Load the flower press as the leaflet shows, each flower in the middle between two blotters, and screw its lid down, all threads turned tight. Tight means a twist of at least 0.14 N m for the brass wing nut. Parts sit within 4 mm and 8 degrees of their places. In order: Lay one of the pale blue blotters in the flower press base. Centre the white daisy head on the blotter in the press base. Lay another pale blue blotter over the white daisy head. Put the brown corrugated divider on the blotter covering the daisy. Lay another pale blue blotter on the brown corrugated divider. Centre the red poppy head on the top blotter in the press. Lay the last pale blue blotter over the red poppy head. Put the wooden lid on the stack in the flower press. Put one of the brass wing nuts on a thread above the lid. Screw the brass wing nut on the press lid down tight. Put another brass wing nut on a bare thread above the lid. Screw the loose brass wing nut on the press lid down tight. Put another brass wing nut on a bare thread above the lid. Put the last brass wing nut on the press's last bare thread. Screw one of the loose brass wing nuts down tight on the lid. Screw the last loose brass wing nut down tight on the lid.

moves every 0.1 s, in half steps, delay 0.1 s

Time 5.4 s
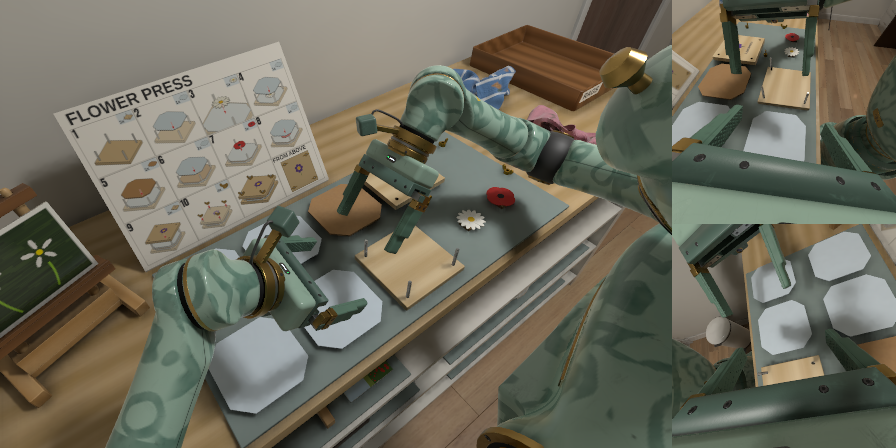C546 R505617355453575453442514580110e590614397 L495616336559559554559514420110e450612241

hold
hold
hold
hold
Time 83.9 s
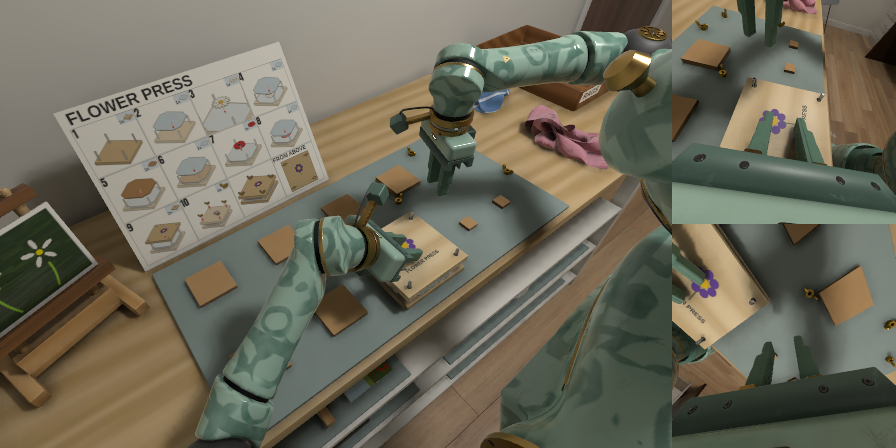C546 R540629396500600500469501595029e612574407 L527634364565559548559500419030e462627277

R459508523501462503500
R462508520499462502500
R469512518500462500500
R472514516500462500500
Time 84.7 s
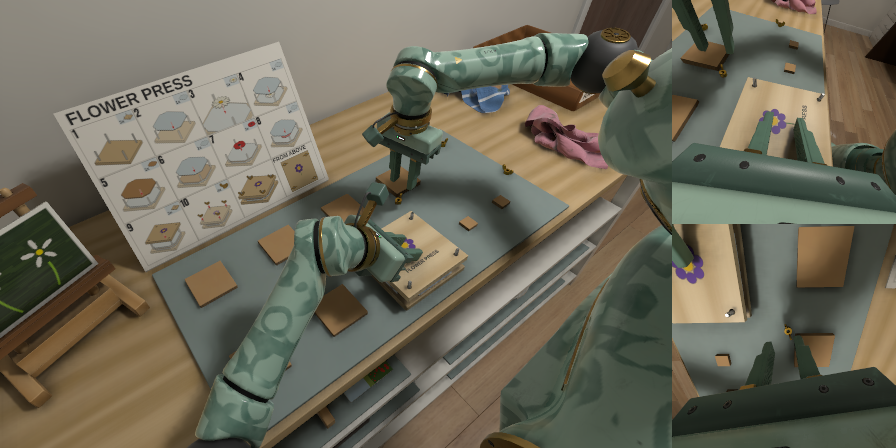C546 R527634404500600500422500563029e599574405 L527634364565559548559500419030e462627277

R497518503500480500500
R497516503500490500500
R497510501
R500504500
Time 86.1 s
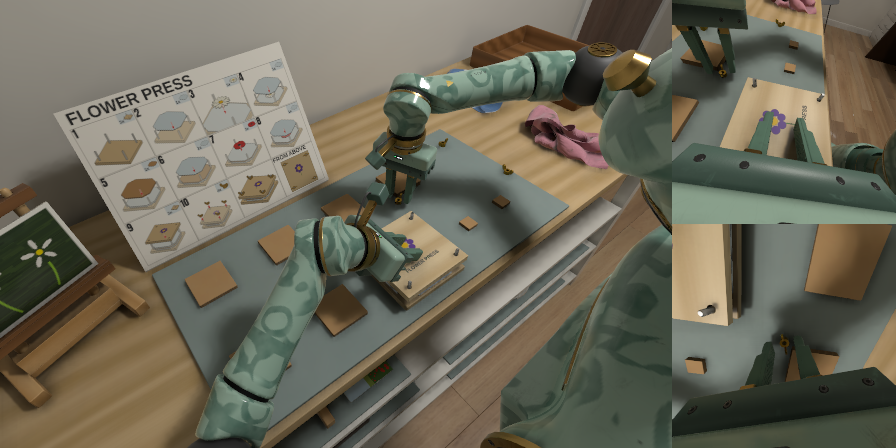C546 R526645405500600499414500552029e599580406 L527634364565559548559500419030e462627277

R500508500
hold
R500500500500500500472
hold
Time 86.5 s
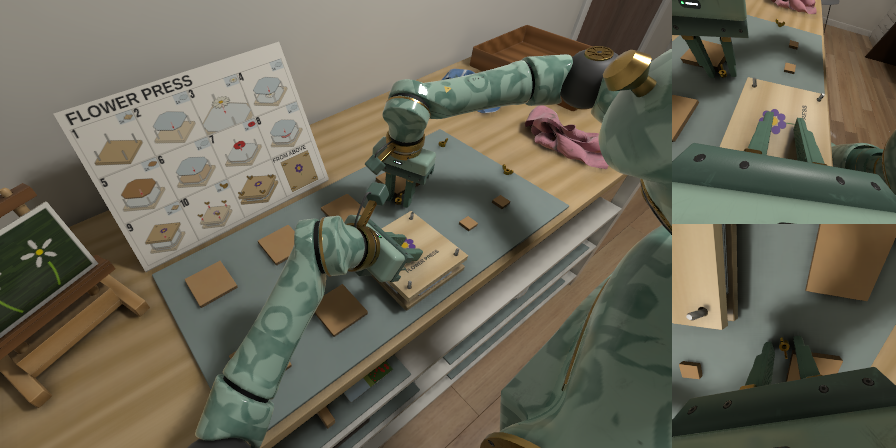C546 R526647405500600500415500552029e598581406 L527634364565559548559500419030e462627277

hold
hold
R500498500
R500486500
R500470500500502500500
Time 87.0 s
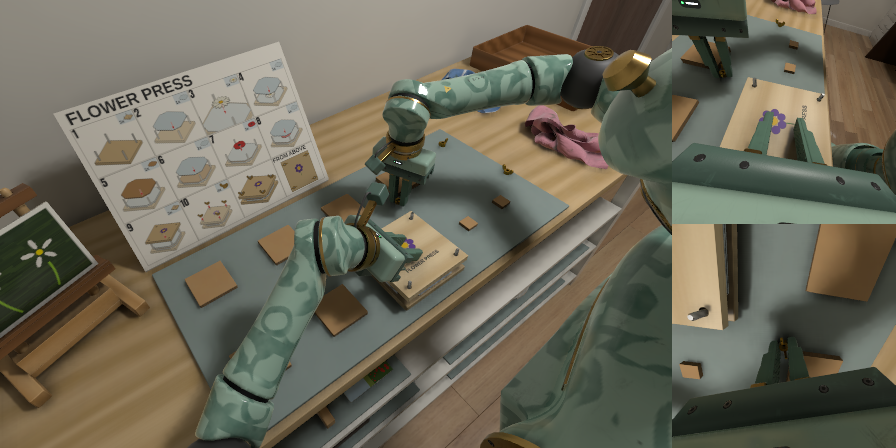C546 R526647404500600500415500552013e598581406 L527634364565559548559500419030e462627277

R500458500500512500500
R501452498500524500500
R501454496500532500500
R502458492500534500500
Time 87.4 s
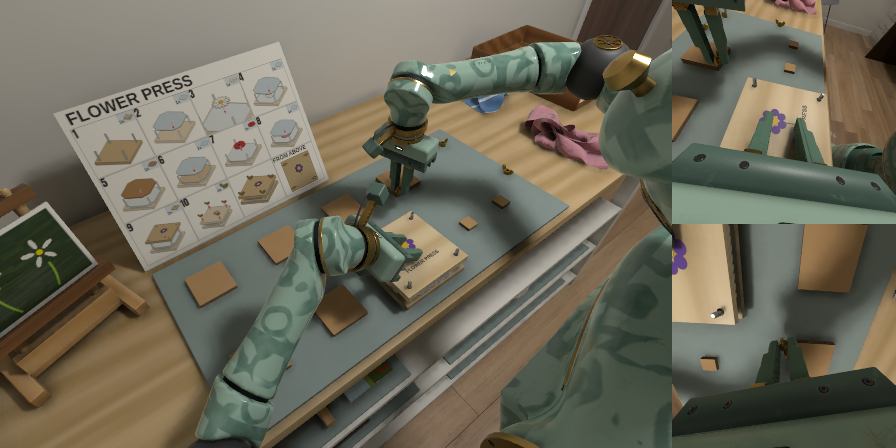C546 R526638404500600500421500562013e599577405 L527634364565559548559500419030e462627277

R504464487500536500500
R504468480500536500500
R506476475498536499500
R508482469498536499500
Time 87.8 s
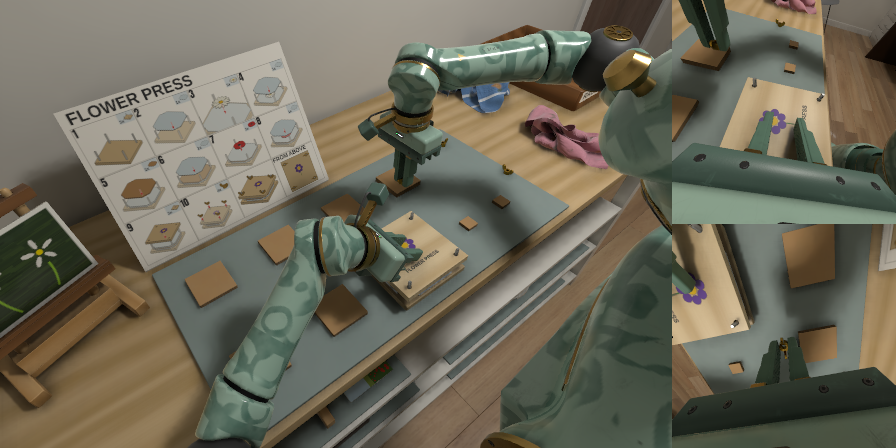C546 R527630401499600500440499580013e600573405 L527634364565559548559500419030e462627277

R509488463500536500500
R512494455501536498500
R515500446499536497500
R514502442498536499500
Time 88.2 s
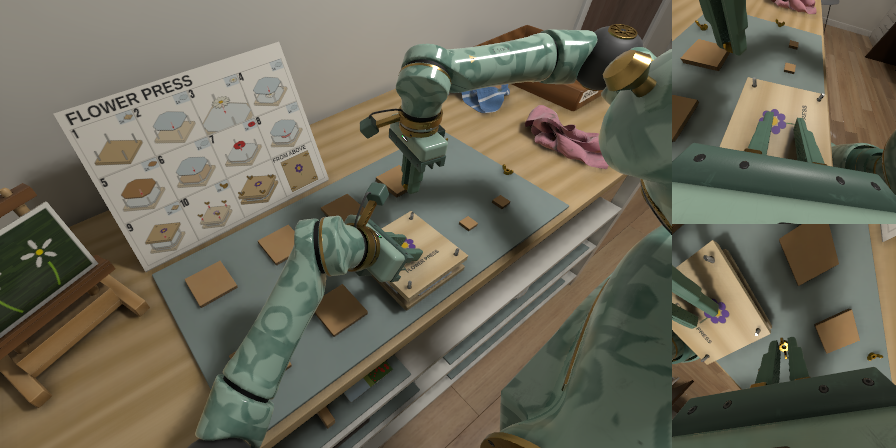C546 R529628392500600501464499593013e601573405 L527634364565559548559500419030e462627277

R512504454500532500500
R508506469500526500500
R503508482498518499500
R500506492498510499500
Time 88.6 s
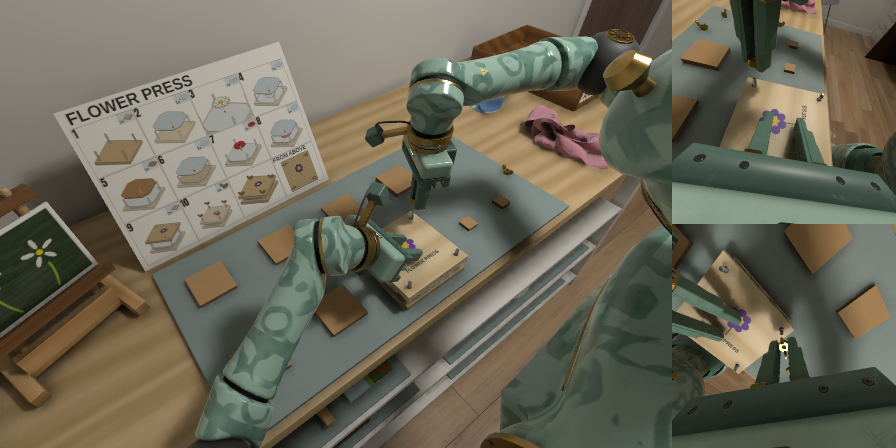C546 R531629383500600500485500599013e601575406 L527634364565559548559500419030e462627277

R501504498
R500500500500502500500
R500500500
hold
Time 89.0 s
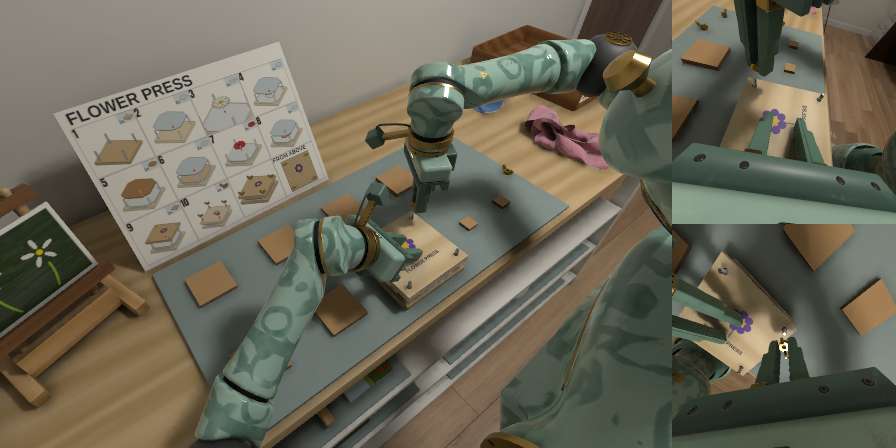C546 R531630383500600500489500599013e601576406 L527634364565559548559500419030e462627277

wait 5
R493502502
R487506502
R487508502
R491508501
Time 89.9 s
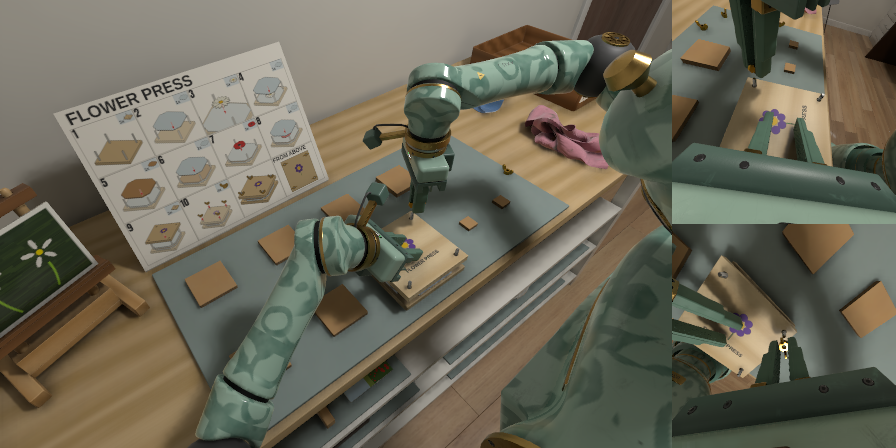C546 R530630383500600500489500599013e599576405 L527634364565559548559500419030e462627277

R497508503
R499508502
R500508500
R500508500
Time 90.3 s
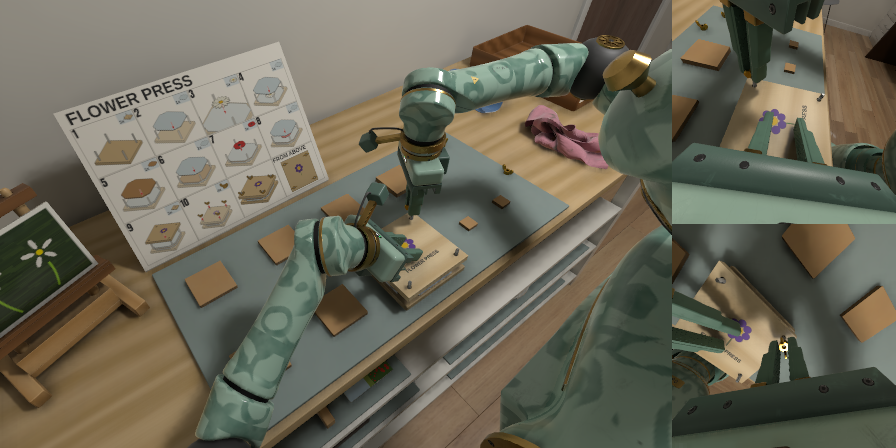C546 R529632383500600500489500599013e599577405 L527634364565559548559500419030e462627277

R500508500
R500508500
R500506500
hold
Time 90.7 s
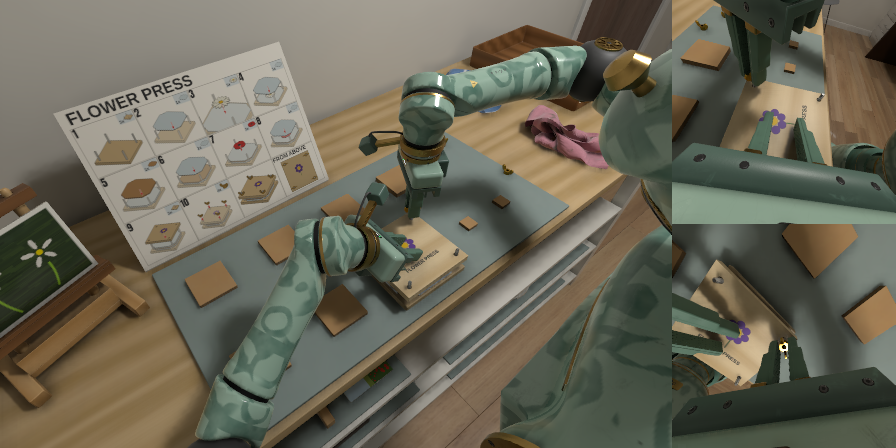C546 R529634383500600500489500599013e598578405 L527634364565559548559500419030e462627277

hold
hold
R500502500
R500506500
R500508500
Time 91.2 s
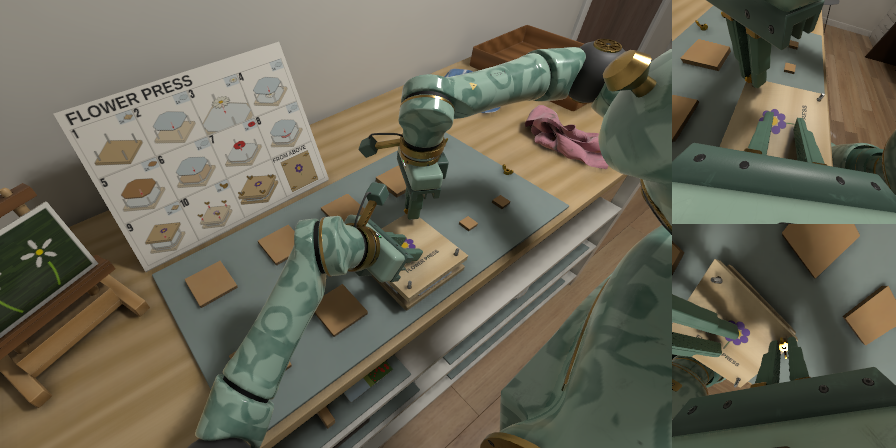C546 R529634383500600500489500599013e598578405 L527634364565559548559500419030e462627277

R500508500500500500524
hold
hold
hold
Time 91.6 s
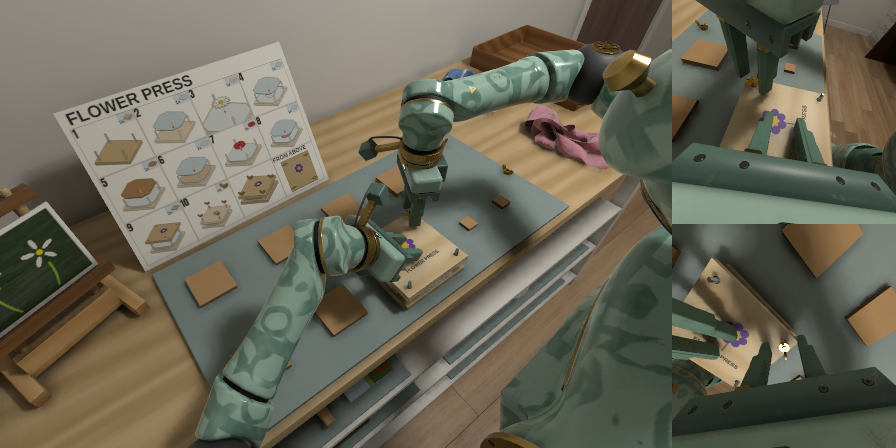C546 R529636383500600500489500599037e598579406 L527634364565559548559500419030e462627277

R497500501
R484494505500502500500
R469488511500504500500
R468490522
R480498531
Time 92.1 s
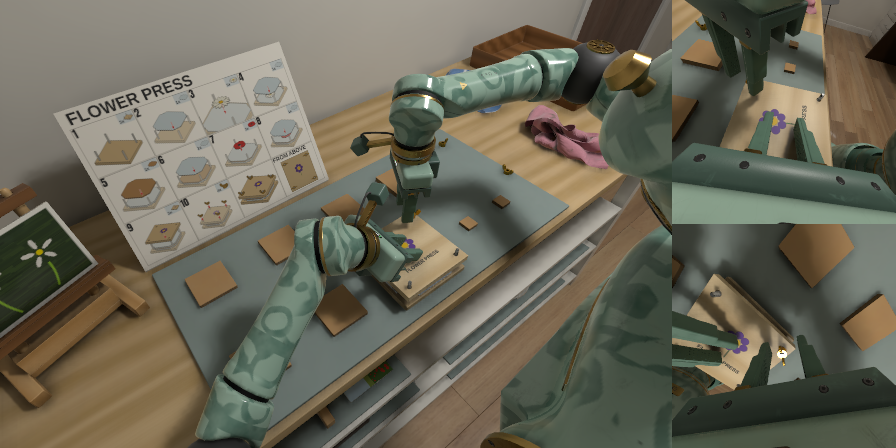C546 R525634385500600500490500600037e596578405 L527634364565559548559500419030e462627277

R495500536
R505500537
R520500529
R535500515
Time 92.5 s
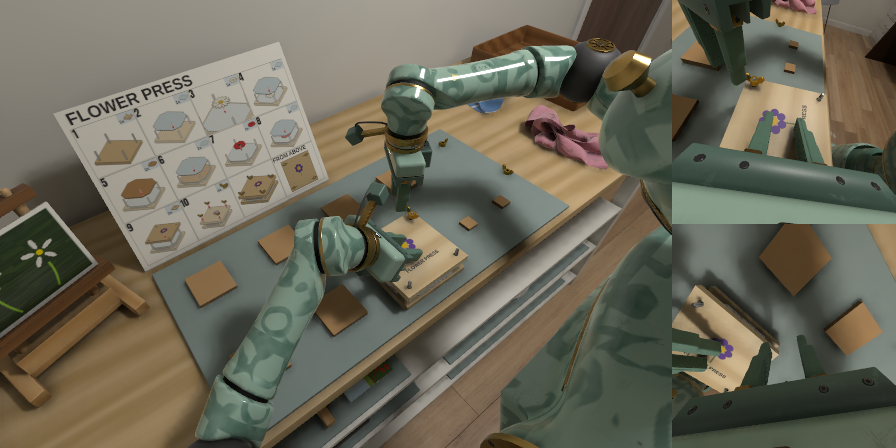C546 R524634392500600500490500600037e595578405 L527634364565559548559500419030e462627277

R542500505
R542500500
R532500485
R520500470
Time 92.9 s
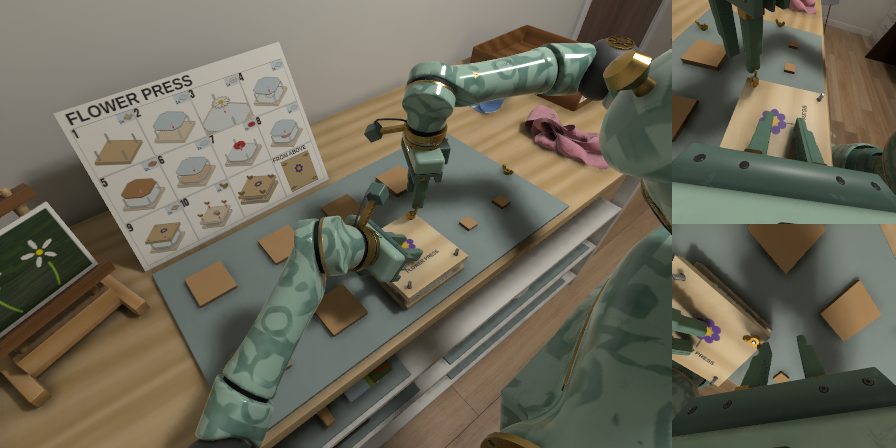C546 R532634393500600500491500600036e603578406 L527634364565559548559500419030e462627277

R507500463
R495502463
R479500473
R464500487
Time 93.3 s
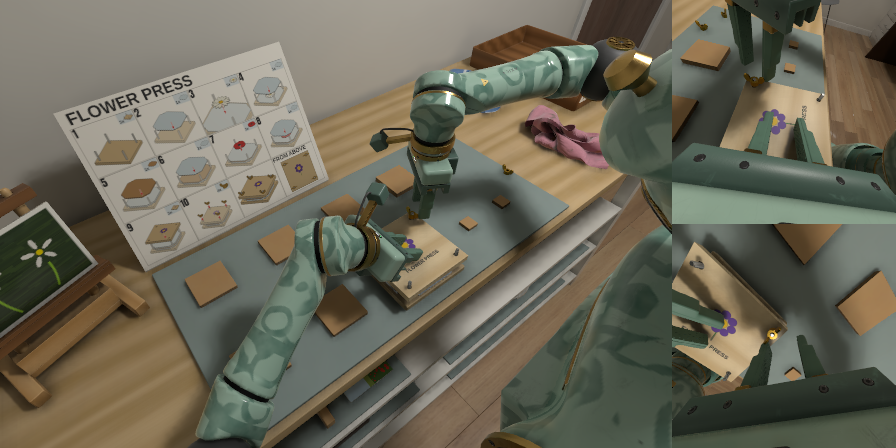C546 R533634386500600500490500600036e604578406 L527634364565559548559500419030e462627277

R458500495
R458500500
R469500513
R480500530
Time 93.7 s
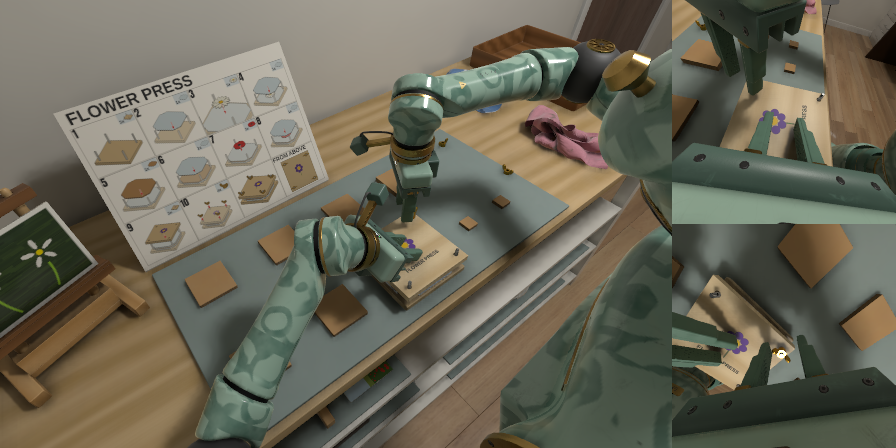C546 R525634385500600500490500600037e596578405 L527634363565559548559500419030e462627277

R492500539
R505500539
R523500528
R536500513
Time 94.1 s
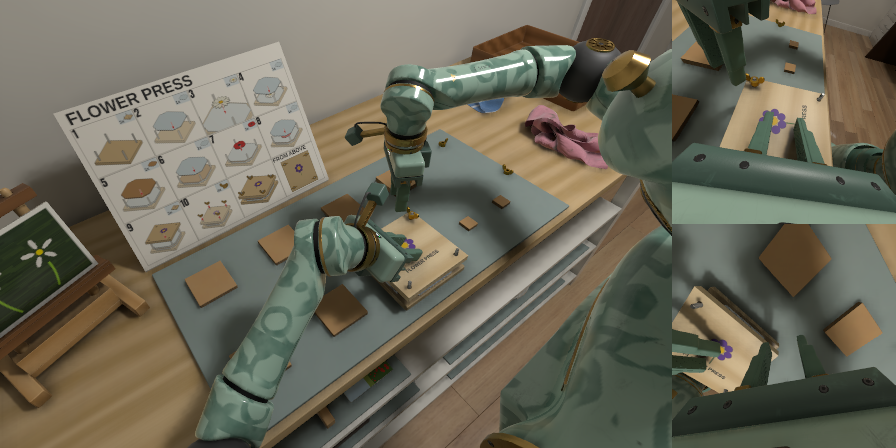C546 R524634392500600500490500600037e595577405 L527634364565559548559500419030e462627277

R542500505
R542500498
R534500485
R519500472
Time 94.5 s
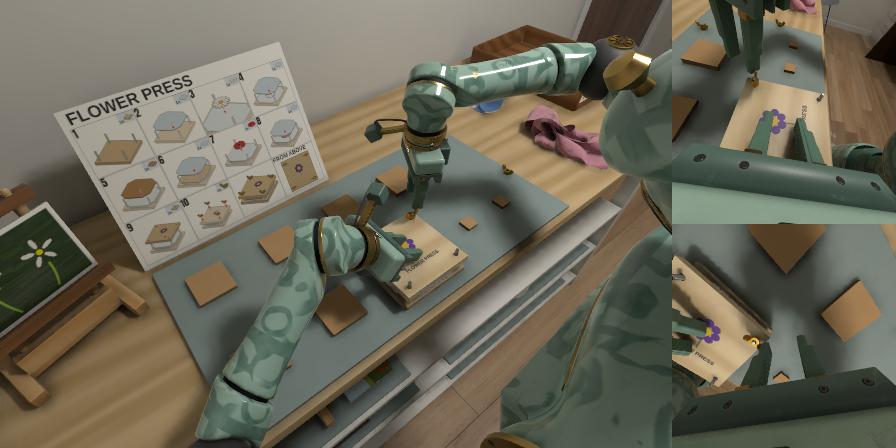C546 R532634393500600500491500600036e603577406 L527634364565559548559500419030e462627277

R505500464
R495502463
R480500471
R467500486
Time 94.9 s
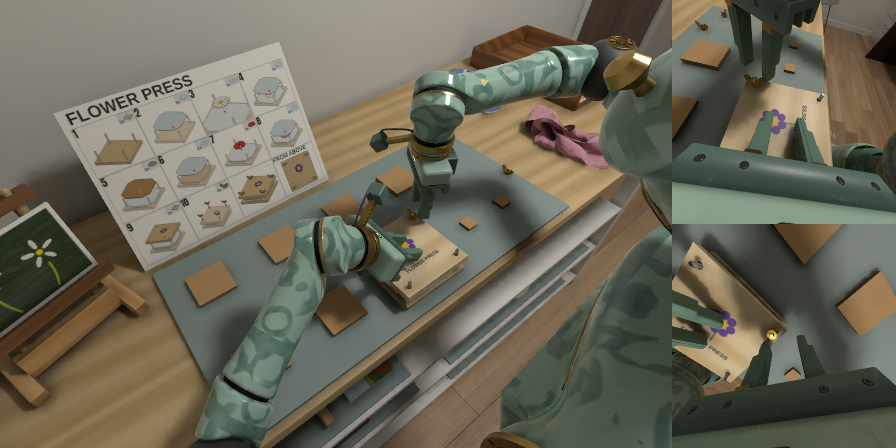C546 R533635386500600500490500600036e604578406 L527634364565559548559500419030e462627277

R475500494
hold
hold
R500500500
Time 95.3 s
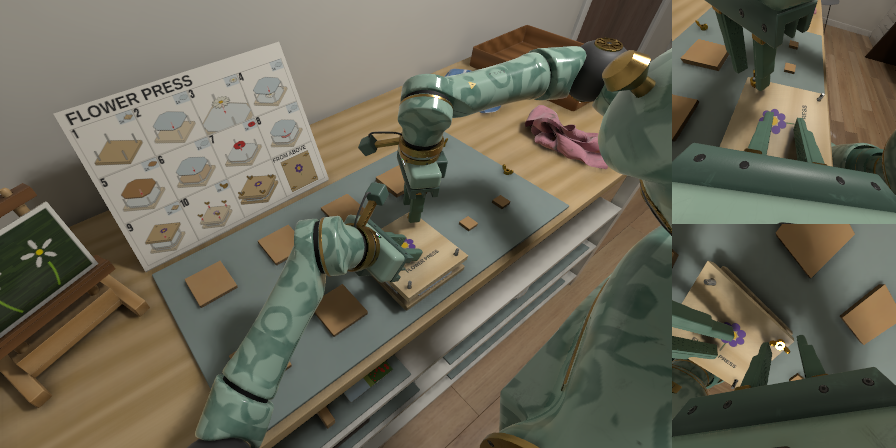C546 R529635384500600500490500600037e599578406 L527634364565559548559500419030e462627277

R496500499
R483500501
R470500503
R468500515
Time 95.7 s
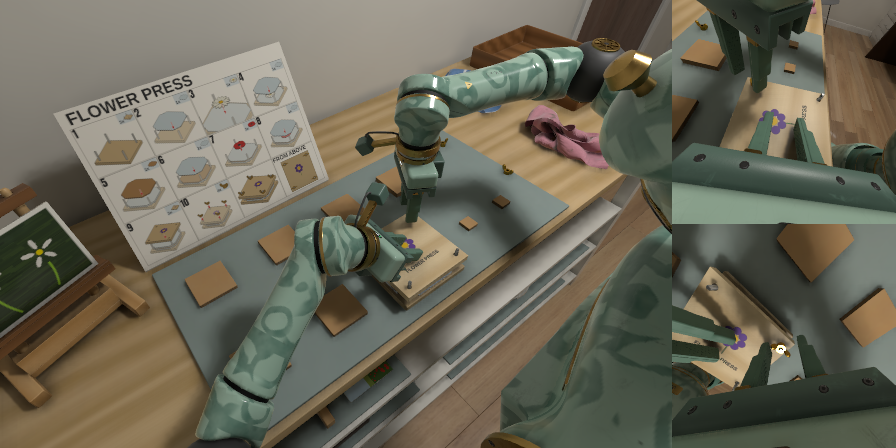C546 R527635384500600500490500600037e598578405 L527634364565559548559500419030e462627277

R478500529
R494498538
R507500538
R521500527
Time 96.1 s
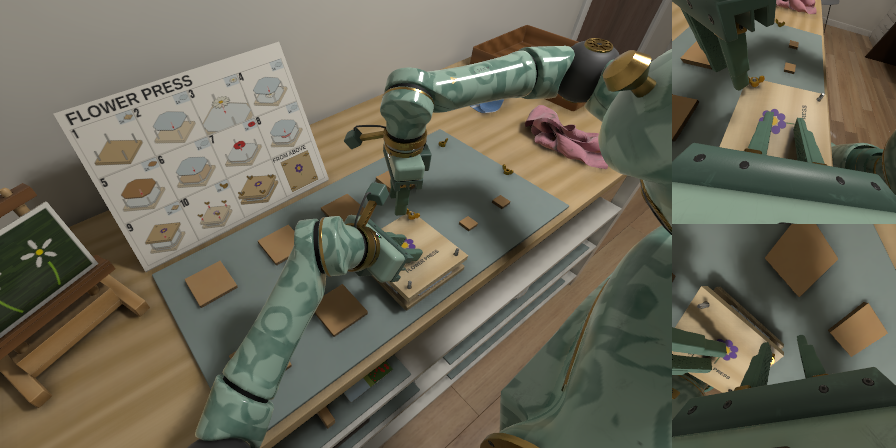C546 R523634390500600500490500600037e594577404 L527634363565559548559500419030e462627277

R534500513
R542500505
R542500500
R534502485
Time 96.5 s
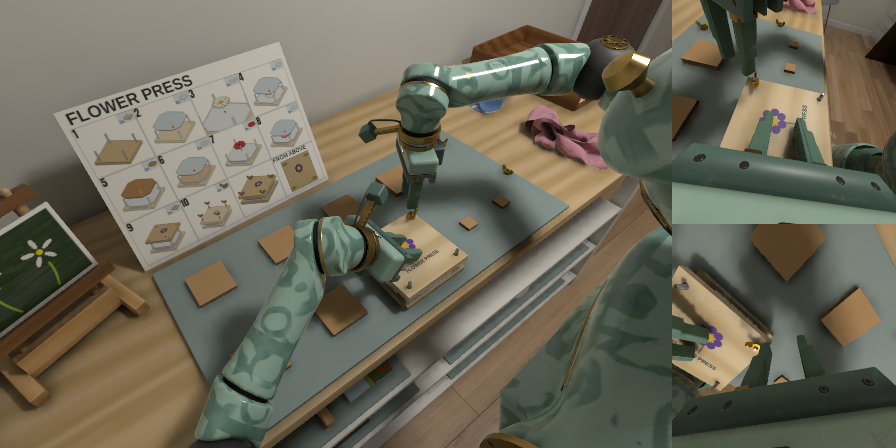C546 R530635393500600500491500600037e601577406 L527634364565559548559500419030e462627277

R520502470
R507500463
R495500463
R477500472
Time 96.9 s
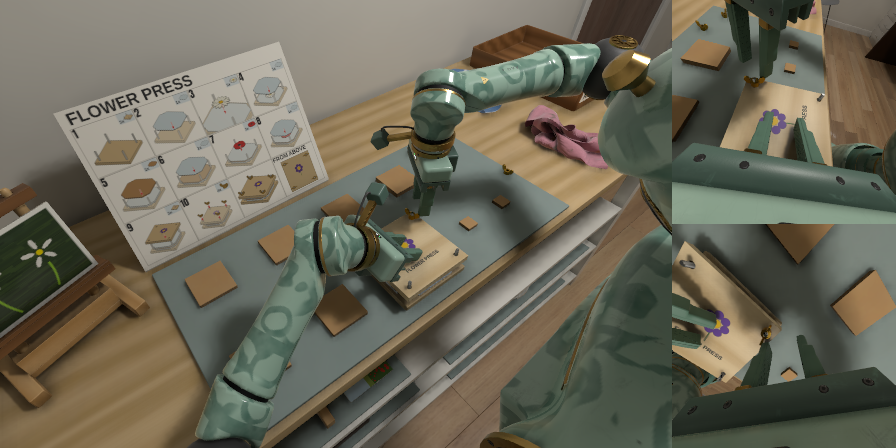C546 R534635387500600500490500600036e605578407 L527634364565559548559500419030e462627277

R464500487
R458500493
R458500500
R468500515
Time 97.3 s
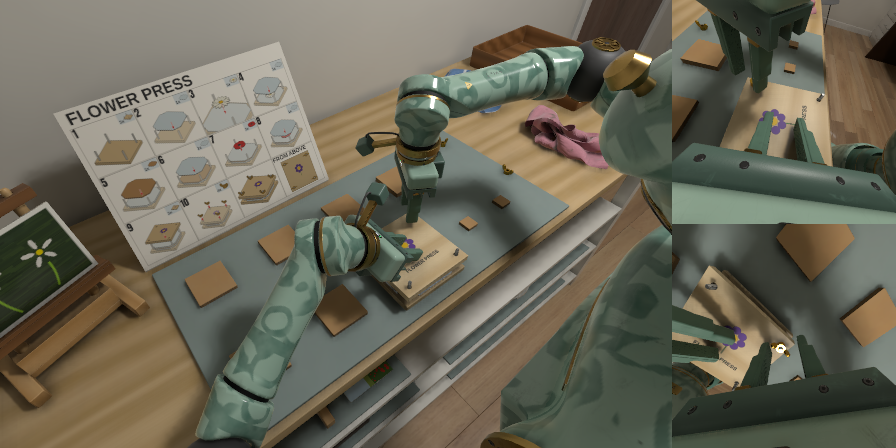C546 R527635384500600500490500600037e598578405 L527634364565559548559500419030e462627277

R480500530
R494500538
R505500537
R521500527
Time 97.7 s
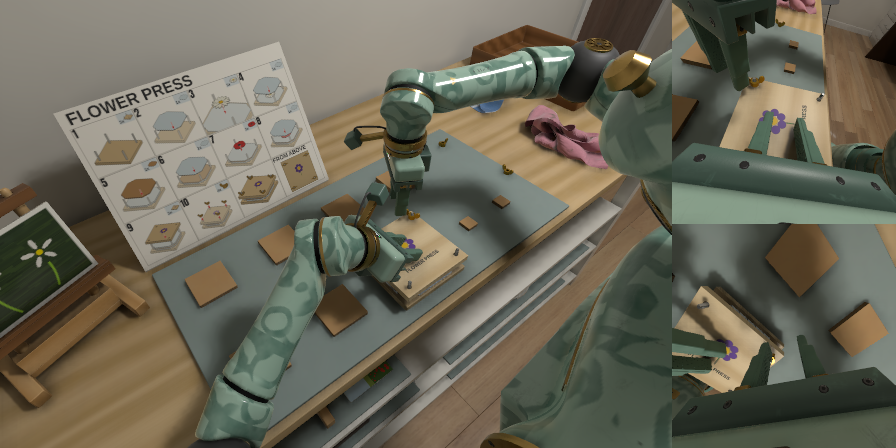C546 R523635390500600500490500600037e594577404 L527634363565559548559500419030e462627277

R535500515
R542500505e543506509
R542500500e539508508 Le506506500
R534502485
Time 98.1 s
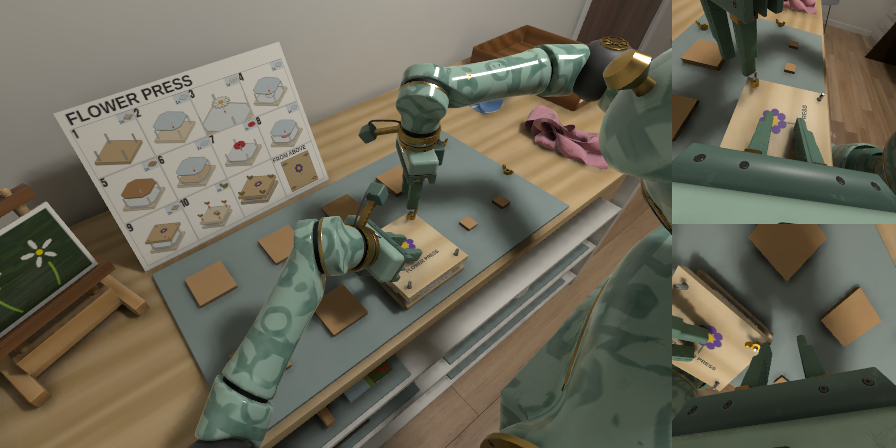C546 R530635393500600500490500600036e601578406 L527634364565559548559500419030e462627277

R520500470
R505500464
R495500463
R479500473
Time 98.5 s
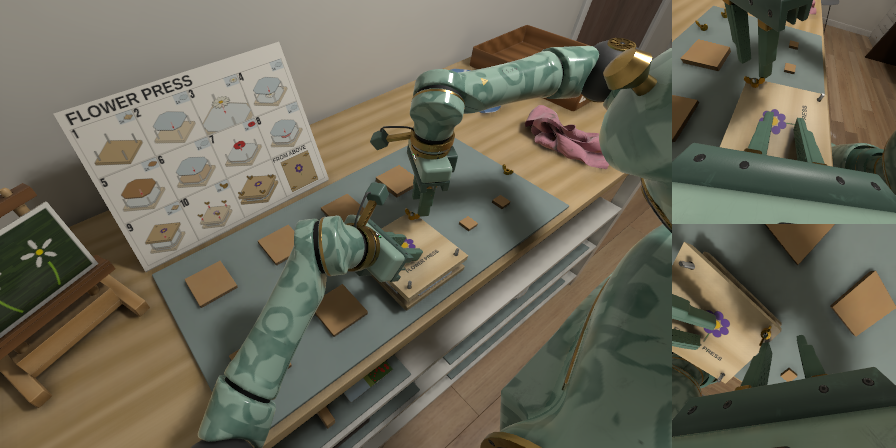C546 R534635387500600500491500600036e605579407 L527634364565559548559500419030e462628277

R469500486500498500497
R475502492500486500500
R490504493500474500500
R498506493499468502497
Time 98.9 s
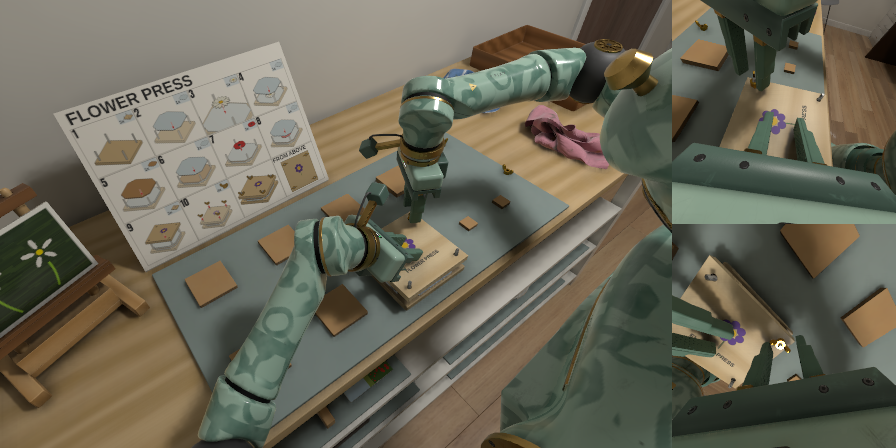C546 R529635384500600500484500599033e599578406 L527634364565559548559500419030e462628277

R500504494499470502500
R501502498500480500497
R500500500
R500500500500500500497
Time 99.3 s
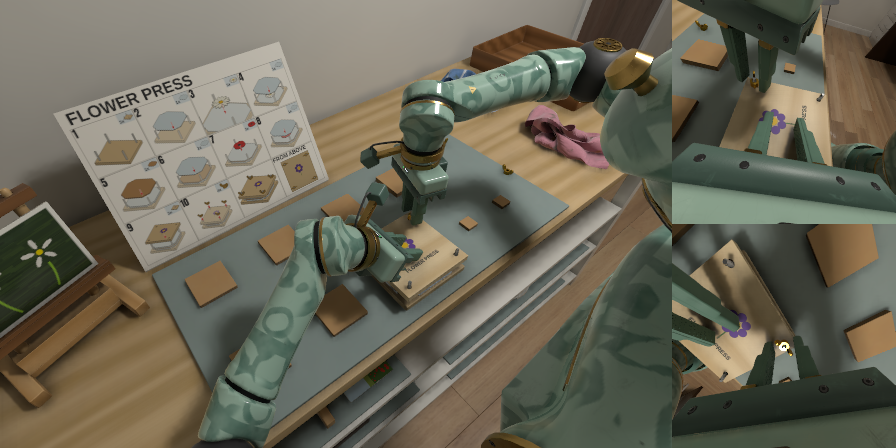C546 R529636383500600500466500594027e599578405 L527634364565559548559500419030e462628277

hold
R500500500500500500497
hold
R500500500500500500497
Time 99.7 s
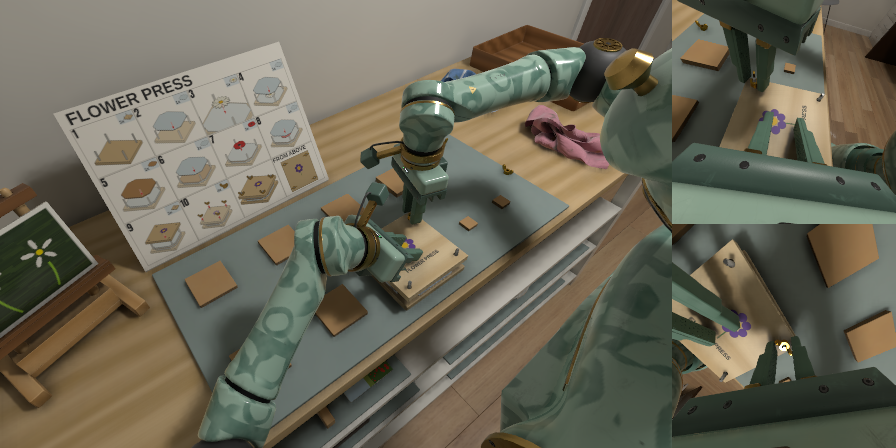C546 R529636383500600500466500594021e599578405 L527634364565559548559500419030e462628277

hold
R499500502500500500497
hold
hold
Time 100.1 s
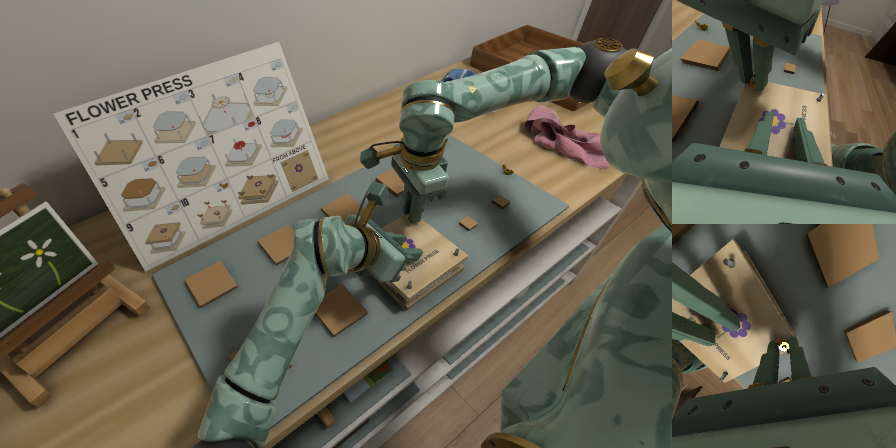C546 R529636383500600500466500594016e599578405 L527634364565559548559500419030e462628277

R500500500500508500497
R500500500500546500500
R500500500500586500497
R500500500500606500500
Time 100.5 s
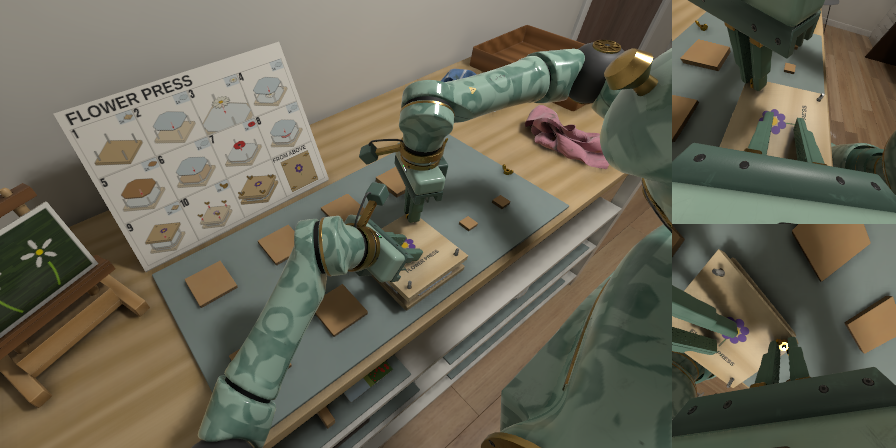C546 R529636383500600500488500599013e599579405 L527634364565559548559500419030e462628277

R500500500500602500500
R500500500498566499500
hold
R500500500500506500508
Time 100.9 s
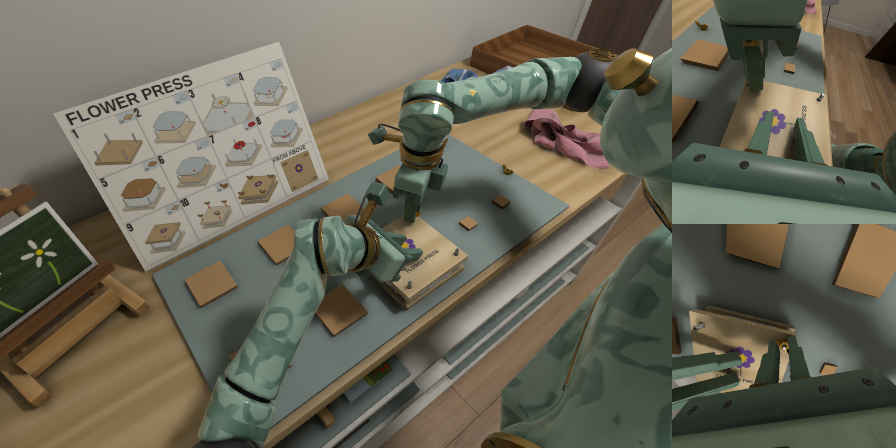C546 R529636383500600500544500590014e598582406 L527634364565559548559500419030e462628277

hold
hold
hold
R500500500500502500522
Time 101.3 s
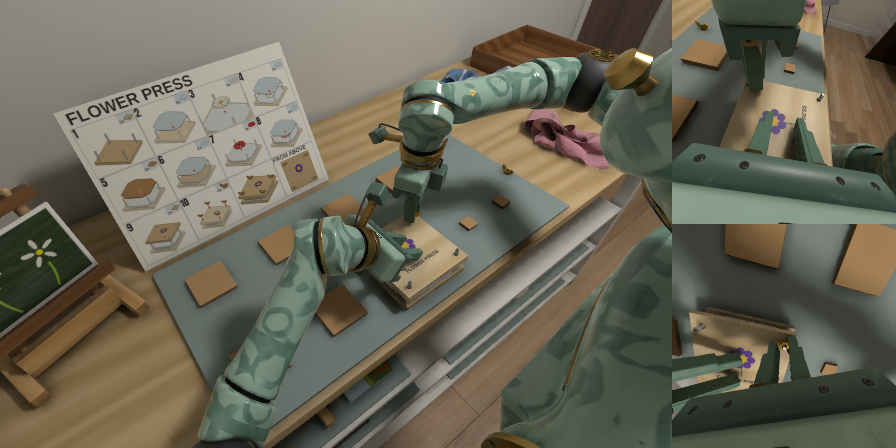C546 R529636383500600500545500589014e598582406 L527634364565559548559500419030e462628277

hold
hold
hold
R500492500
R500478500
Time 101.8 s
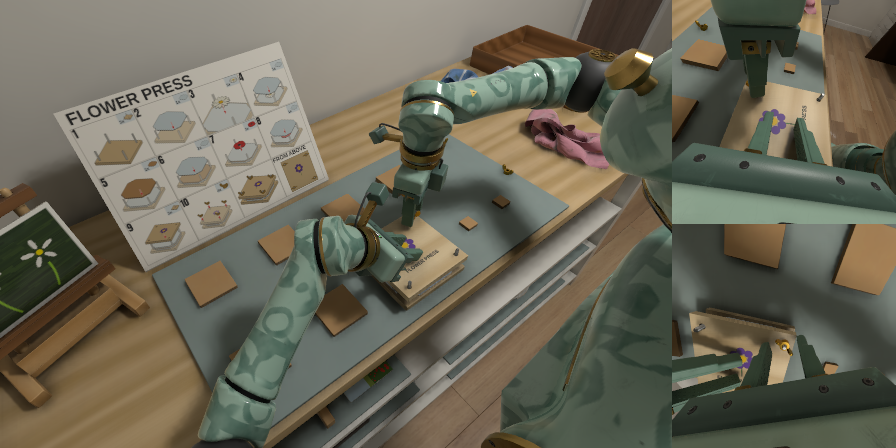C546 R529636383500600500545500589036e598582406 L527634364565559548559500419030e462628277

R502468507500496500500
R505466516500492500500
R516474536500482500492
R528486565500472500500
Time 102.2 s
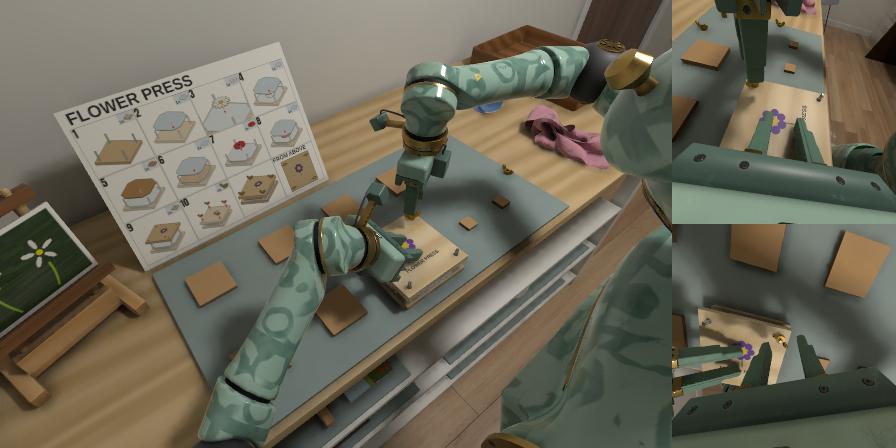C546 R530629385500600500541500591036e599579406 L527634364565559548559500419030e462628277

R535496584500464500500
R535498588500462500500
R535500588500460500500
R535500588500460500500
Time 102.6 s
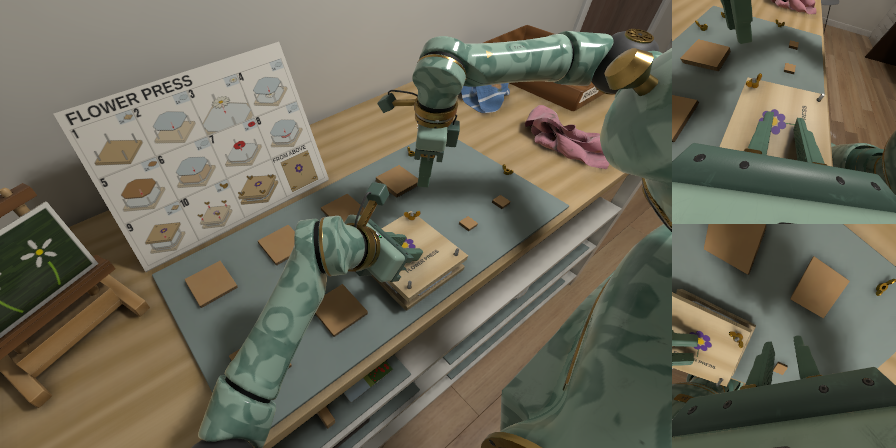C546 R537628403500600500517500599028e609575407 L527634364565559548559500419030e462628277

R535500588500460500500
R535500588500460500500
R536500587502460501500
R536500587502460501500
